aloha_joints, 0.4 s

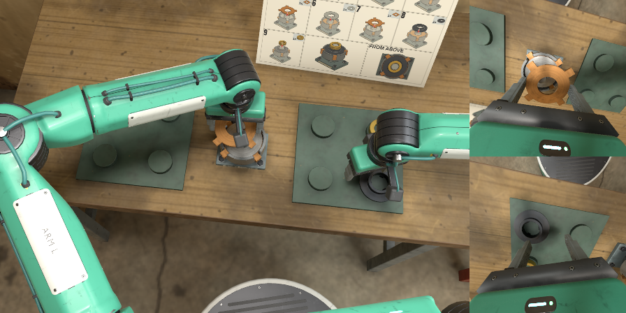R joints 101 57 -110 132 -94 77 -111, 424 -232 68, 1 0 -100, -10 100 0, 70. L joints 104 23 -105 102 100 -78 64, 546 37 121, 0 0 -100, 21 98 0, 88. Torso joints 589. Camera 144 94 1049, 34 -5 -94, -14 -99 0
[1.808, 0.396, -1.836, 1.778, 1.752, -1.361, 1.122, 0.80, 1.762, 0.987, -1.928, 2.304, -1.636, 1.351, -1.933, 0.64, 0.589]

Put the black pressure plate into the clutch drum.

[1.795, 0.360, -1.834, 1.777, 1.742, -1.353, 1.124, 0.71, 1.753, 1.125, -1.957, 2.352, -1.677, 1.361, -2.113, 0.64, 0.589]
